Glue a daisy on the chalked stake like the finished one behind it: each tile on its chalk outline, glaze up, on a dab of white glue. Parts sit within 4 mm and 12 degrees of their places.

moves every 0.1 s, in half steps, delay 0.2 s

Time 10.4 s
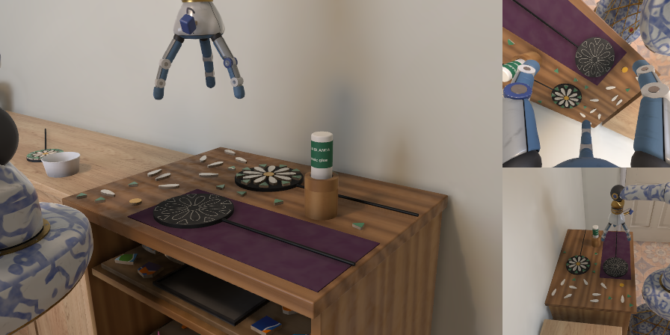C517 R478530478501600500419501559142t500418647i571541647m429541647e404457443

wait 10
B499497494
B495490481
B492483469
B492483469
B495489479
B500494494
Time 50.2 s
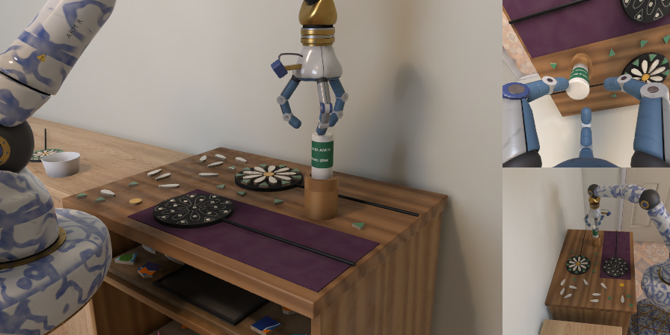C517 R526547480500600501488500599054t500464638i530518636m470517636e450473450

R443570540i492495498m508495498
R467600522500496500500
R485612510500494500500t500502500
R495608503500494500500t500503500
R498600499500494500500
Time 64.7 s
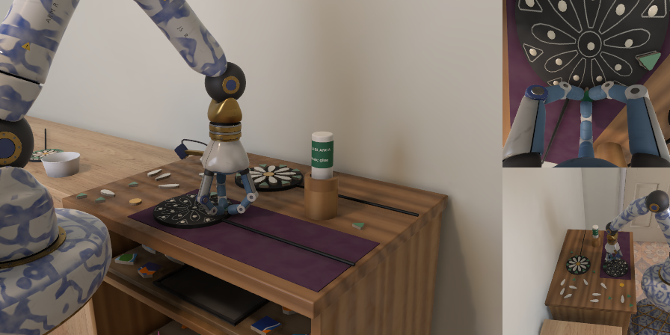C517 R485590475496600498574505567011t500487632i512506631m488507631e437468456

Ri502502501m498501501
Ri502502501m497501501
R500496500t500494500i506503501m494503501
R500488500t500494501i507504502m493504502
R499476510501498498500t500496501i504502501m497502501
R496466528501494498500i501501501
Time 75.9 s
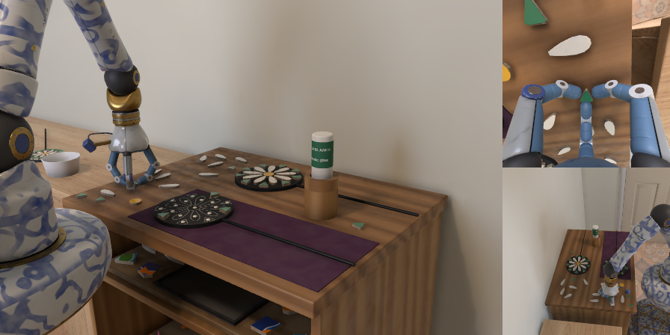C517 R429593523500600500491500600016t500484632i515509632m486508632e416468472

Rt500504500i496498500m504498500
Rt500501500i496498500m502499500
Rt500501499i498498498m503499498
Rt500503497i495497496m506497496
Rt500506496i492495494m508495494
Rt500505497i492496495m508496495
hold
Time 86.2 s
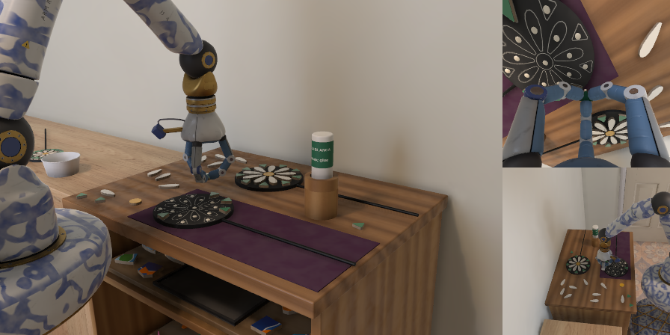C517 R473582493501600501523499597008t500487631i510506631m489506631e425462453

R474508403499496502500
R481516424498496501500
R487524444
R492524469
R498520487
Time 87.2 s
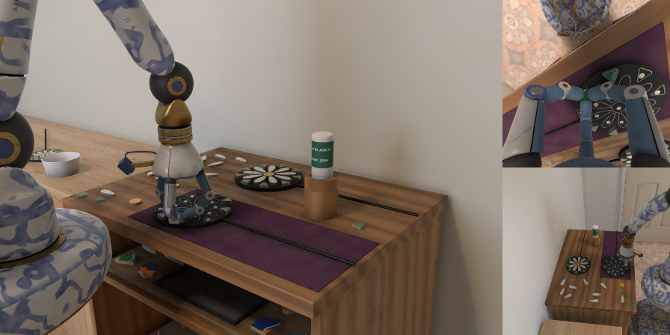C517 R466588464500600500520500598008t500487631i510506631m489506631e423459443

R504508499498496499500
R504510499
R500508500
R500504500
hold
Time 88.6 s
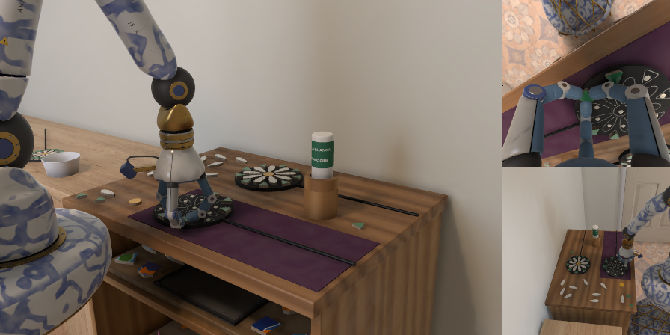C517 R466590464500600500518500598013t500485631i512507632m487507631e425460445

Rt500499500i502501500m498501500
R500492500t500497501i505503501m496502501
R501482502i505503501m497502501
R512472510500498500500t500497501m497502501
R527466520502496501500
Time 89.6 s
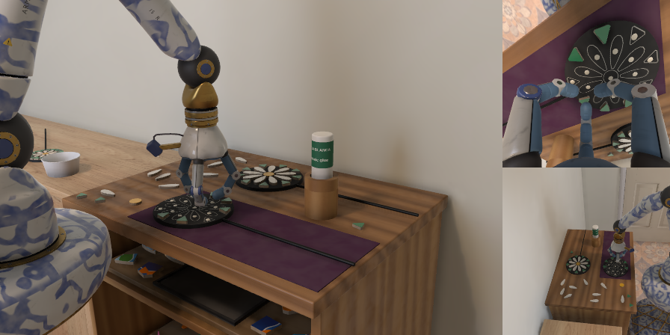C517 R481582476499600501515500599025t500479633i519510632m482510632e430463449

R591500568502496499500e554542549
R591500568502496499500
R590500570502496499500
R592500571
R591502568505498497500
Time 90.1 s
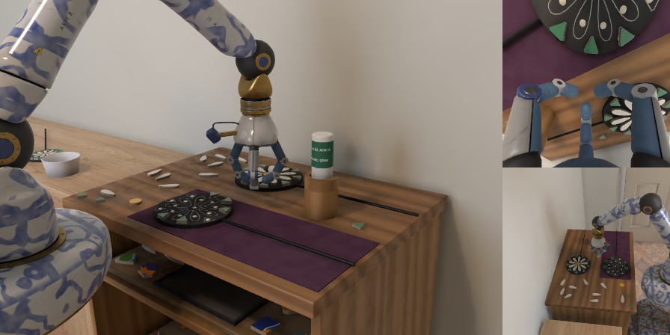C517 R506582495499600502511499599025t500479633i519510632m482510632e446475462

R591500568505496497500
R591500568502496499500
R585506564502496499500
R577514558
R560522545503498497500
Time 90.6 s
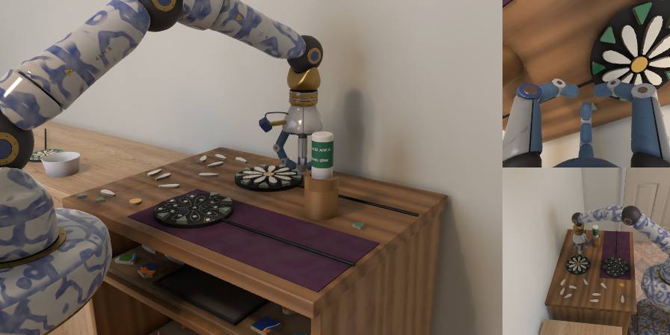C517 R530583514498600503508497600025t500479633i519510632m482510632e463498472

R541532531503496497500
R523528515502498499500
R509520505
R502510501
hold
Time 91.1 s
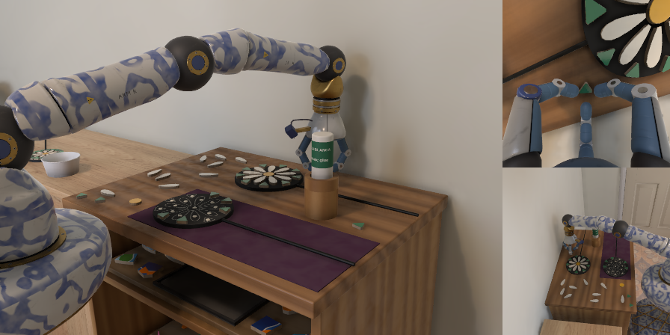C517 R539589521499600504506496600025t500479633i519510632m482510632e471520475

hold
R498502499502500501500
R497506497
R497516497
R498522499501502498500
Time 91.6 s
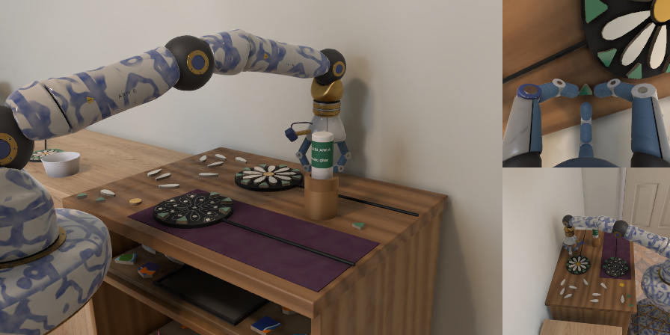C517 R539590521499600505506495600025t500479633i519510632m482510632e471518475

R500514500
R500506500500500500500t500499501
hold
Rt500502501i498499500m502499500
Rt500504501i496498500m504498500
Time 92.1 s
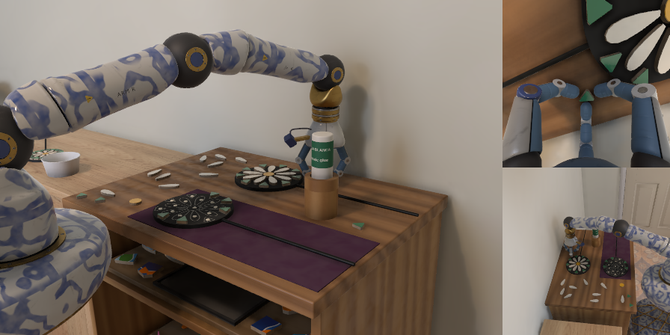C517 R539593521500600505507495600025t500480631i519510632m482510632e471518475

Ri496498500
Rt500503501i496498500m504498500
Rt500502501i496498500m504498500
Rt500502502i496498501
Rt500502502i496498501m504498501
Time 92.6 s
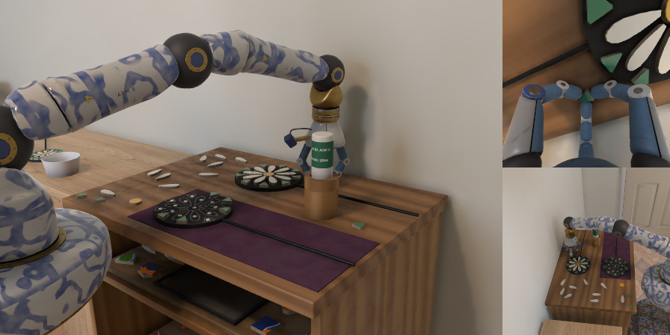C517 R539593521500600505507495600014t500485631i513508632m487508632e471518475

Rt500503501i500500501m501499500
Rt500500499i498499498m502499498
Rt500502498i494497496m505497496
Rt500504497i491495494m508495494
hold
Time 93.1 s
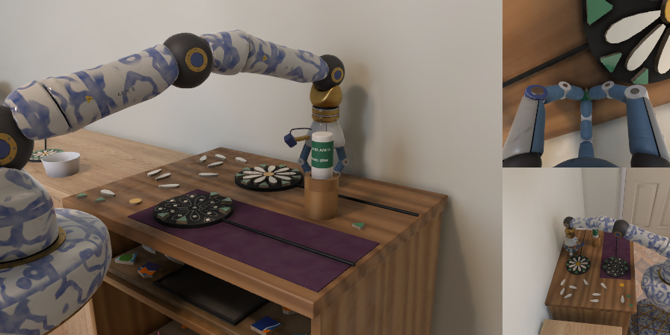C517 R539593521499600505507495600010t500487631i511506632m489507632e471518475

hold
Ri493496495
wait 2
R499494502
R498482499
R488464497
R474452490500502500500
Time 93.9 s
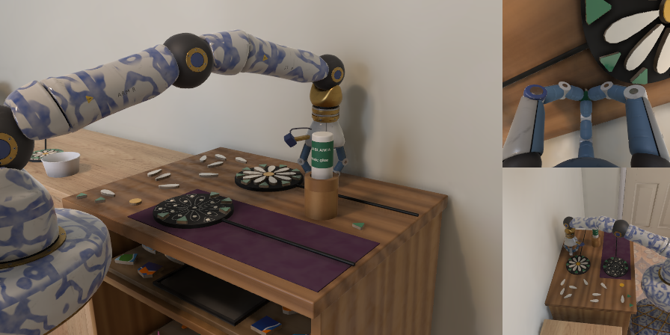C517 R538591521499600505507495600009t500487631i511506631m489506631e470517475

R444456479500504500500
R415468469500504500500
R394480463500504500500
R385494460499504502500e421402479
R381500459499504504500
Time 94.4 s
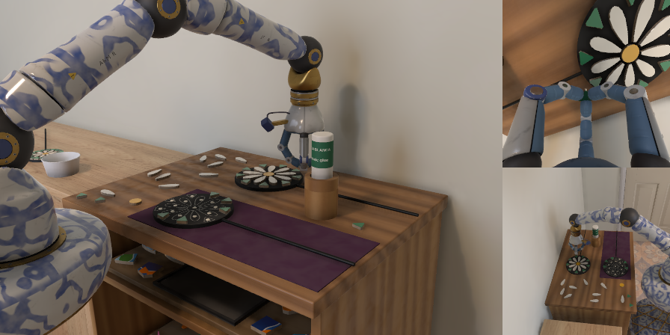C517 R521582515501600506510494599008t500487631i511506631m489506631e457489470

R379500458498504501500
R379500456498504501500
R381502459
R385502460499504504500
R385500460
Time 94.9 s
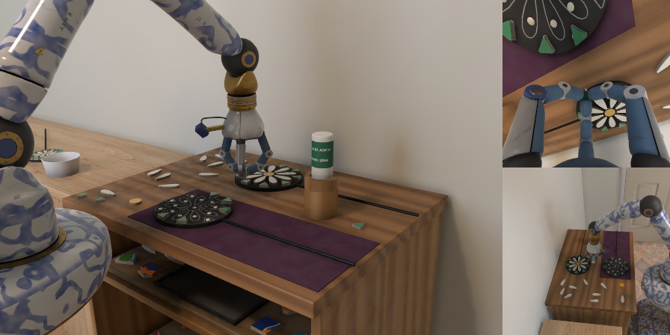C517 R488582503501600507513493599008t500487631i511506631m489506631e435469461

R390502462497504503500
R400508465498504501500
R422516473498504501500
R443522481
R469522491
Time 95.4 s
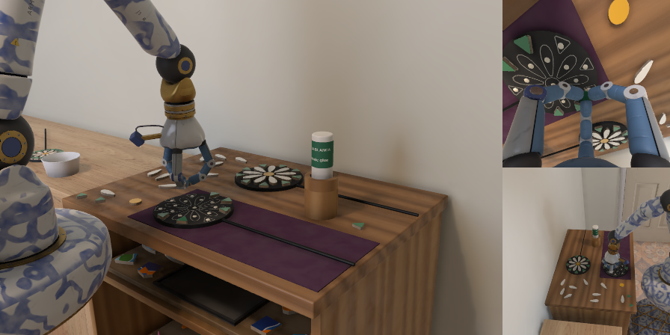C517 R461584493501600506517494598008t500487631i511506631m489506631e421461451

R488518497499502502500
R499510498
hold
R500500500
hold
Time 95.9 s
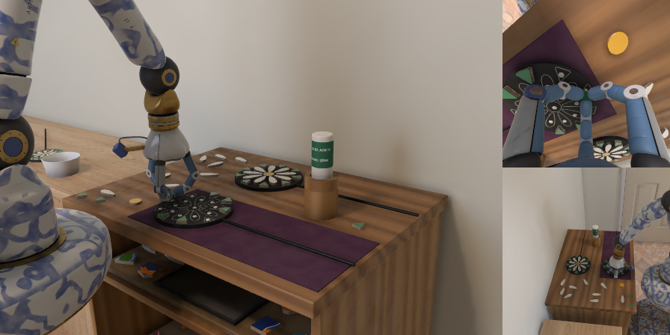C517 R456588492500600506518495598008t500487631i511506631m489506631e421461452

hold
R499500504
R498502506499502502500
R498506506
R499508502500500500500
R500510500
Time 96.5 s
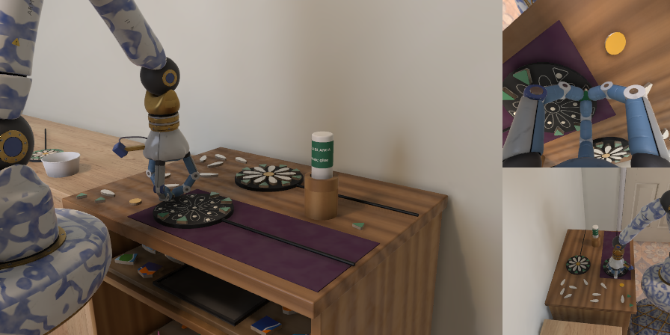C517 R456588493499600505519495598008t500487631i511506631m489506631e421462454

R501510498t500505497i494496496m506496496
hold
R500500500
hold
hold
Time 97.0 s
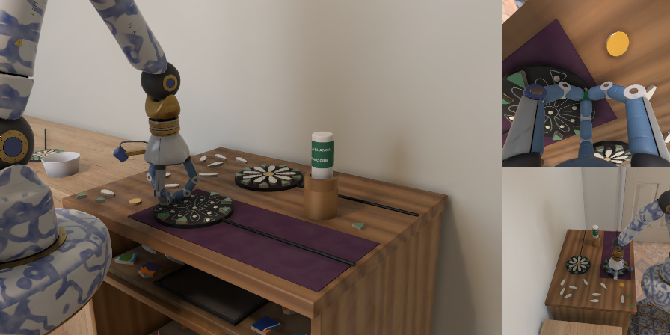C517 R456590493499600505519495598009t500487631i511506632m489506631e422462455

hold
Rt500502498i497498498m503498498
Rt500500499i499500500m501500500
Rt500499500i501500500m499500500
Rt500498500i501501500m498501500
Rt500498500i502501499
Rt500498500m498501500
Ri502501500
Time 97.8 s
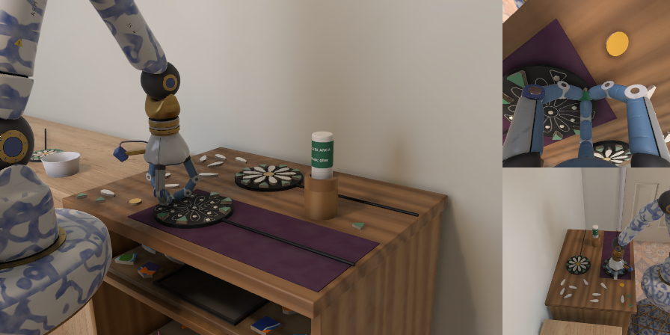C517 R456590493499600505519495598014t500484631i513507631m487507632e422462455

Rm498501500
R500494500t500496501i504503501m496503500
R500486500500498500500
R489476503500494500500i503502501m497502501
R472468509500490500500
R450470515498484499500t500499501i501501500
R427482520498478499500
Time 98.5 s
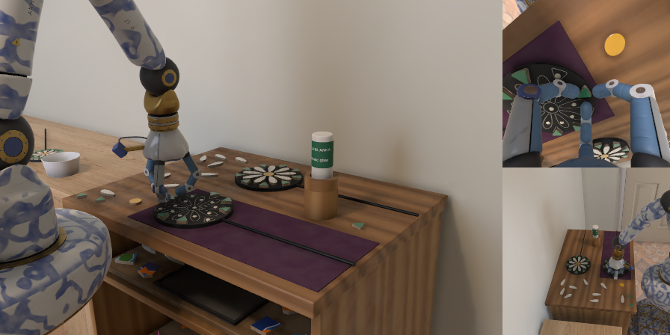C517 R454586494499600505516495599023t500480632i517510632m483510632e419460451

R414492523498474499500
R409496526496474499500
R409498526496474499500
R411500526498474501500
R411502526498474501500
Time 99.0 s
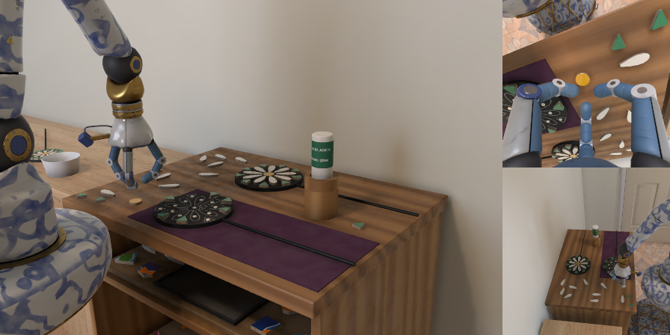C517 R432582500501600503493497600025t500479633i518510632m482510633e410458448

R413506527498474501500
R420516523499476502500
R441526516499482502500
R464530510499486502500
R484524506499490502500
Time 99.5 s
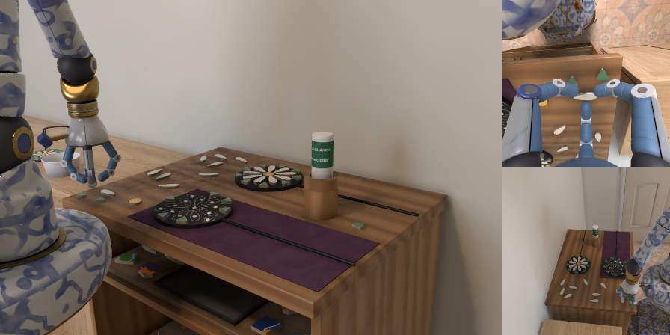C517 R409585506500600501470499595025t500479633i518510632m482510633e406460455

R496514501
R501506498
hold
hold
R498502501501498498500
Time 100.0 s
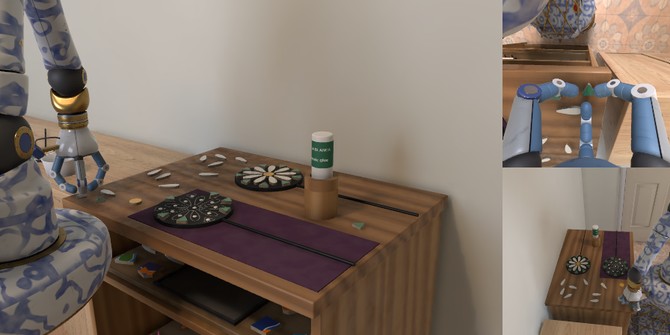C517 R405590507499600500465500593025t500479633i518510632m482510633e407461459

R493506502501496498500
R493514502
R498520501
R500514500
hold
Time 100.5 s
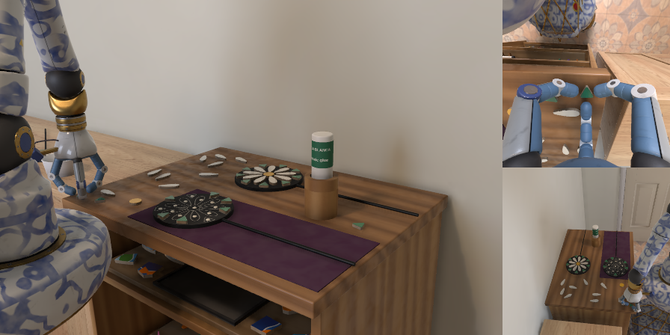C517 R404592507500600500463500593025t500479633i518510632m482510633e406462462

Rt500505501i496498501m504498501
hold
hold
Rt500504500i496498500m504498500
Ri496498500m504498500
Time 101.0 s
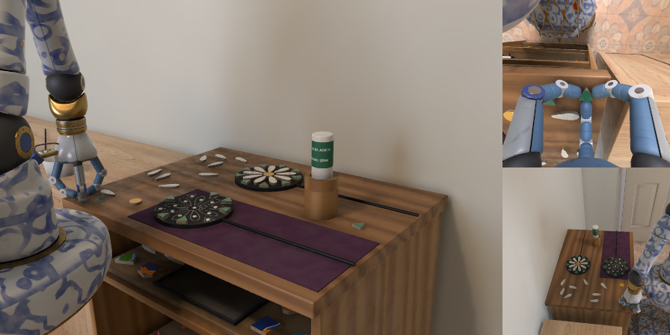C517 R404593507500600501463500593016t500484632i514508632m486508632e406462462

Rt500503500i496498500m504498500
Rt500499500i500500501m500500501
Rt500501499i497498498m503499498
Rt500504498i494497496m506497496
Rt500506497i492496495m508496495
Rt500505497
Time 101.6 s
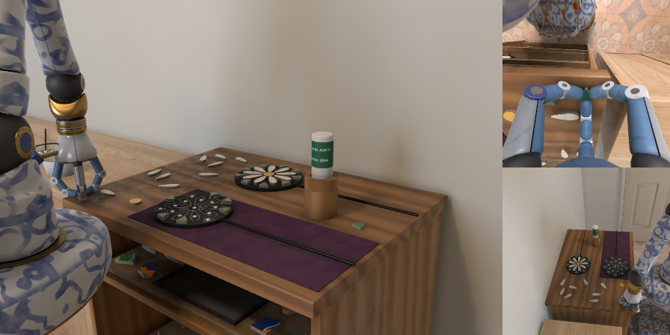C517 R404593508500600501463500593009t500487631i511506631m489506631e406462462

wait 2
R501492498
R502482499498496499500
R513466498500490500500
R526454497500482500500
R552458492500476500500
